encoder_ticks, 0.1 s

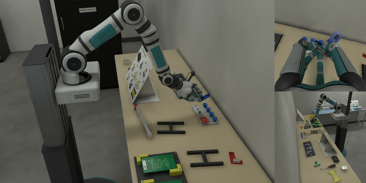R joints -6 50 110 0 -33 135, 723 72 159, 78 8 -62, -36 -75 -56, 22, tips 0 -21 146, 13 -4 146, 13 19 145, -7 9 146, -11 -3 146. Torso joints 871. Base. Camera 253 -1221 977, 8 86 -50, 99 -12 -5
1977,2620,3304,2053,1674,3582,22,0,-21,146,13,-4,146,13,19,145,-7,9,146,-11,-3,146,871,0,0,2048

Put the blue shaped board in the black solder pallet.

1977,2620,3304,2054,1675,3581,7,0,-11,140,-2,1,137,5,5,137,0,1,139,1,0,138,871,0,4,2048
